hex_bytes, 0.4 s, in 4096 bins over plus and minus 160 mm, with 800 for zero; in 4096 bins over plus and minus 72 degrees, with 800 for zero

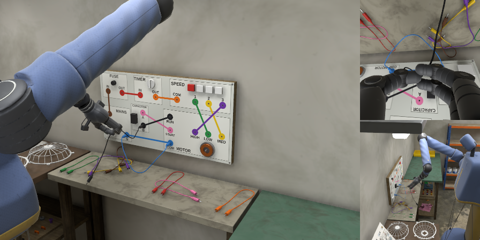R -272 485 1424, 44 73 53, -77 0 64, 0, tips 0 -9 159, 15 1 159, -15 5 161. Base. Camera 1526, 0 29 96, 100 1 0

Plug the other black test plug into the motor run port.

84C84685A9F08819BAFFF800800800800800800800800800800800800
